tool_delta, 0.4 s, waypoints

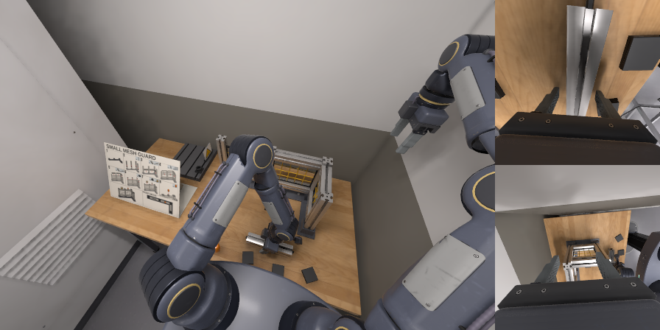R 447 348 401, 0 100 0, -30 0 -95, 70. L 74 812 260, -27 96 8, -30 0 -95, 70. Base. Camera 838, 0 75 66, 100 0 0

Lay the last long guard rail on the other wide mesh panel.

R499500500 L502500506500500499500 B500500500
